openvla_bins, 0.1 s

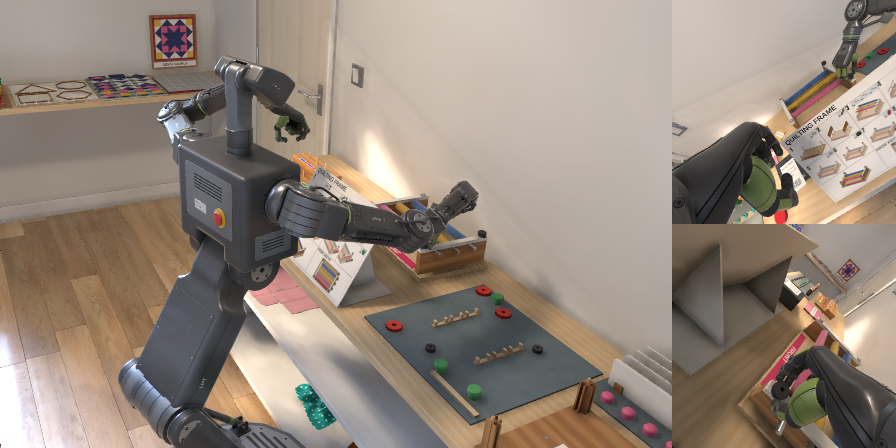R 271 58 2035, -6 90 43, -63 -37 68, 25, tips 15 27 124, 24 67 125, 6 67 125, -10 41 66, -22 39 60. L -137 -248 2054, -5 90 43, -89 15 -42, 16, tips 17 -26 107, 17 -69 108, 6 -44 74, -10 -40 66, -22 -39 60. Base. Camera 1857, 6 -90 -44

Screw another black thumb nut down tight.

128 128 128 128 128 128 55 128 128 128 128 129 128 128 126 128 128 128 128 128 128 128 128 128 128 128 128 128 42 128 128 128 128 128 128 128 128 128 128 128 128 128 128 128 128 128 128
